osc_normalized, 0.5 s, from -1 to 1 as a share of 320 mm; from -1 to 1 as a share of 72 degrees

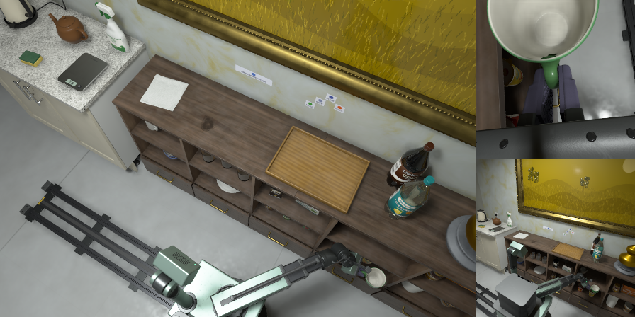R 481 -449 57, 3 -73 -68, -100 -4 0, 11. Base. Camera -61 -113 1764, 40 24 -89, 51 -86 0

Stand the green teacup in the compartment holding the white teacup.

[0.072, -0.006, 0.004, 0.001, 0.000, 0.063, 1.00, 0.000, 0.000, 0.000]
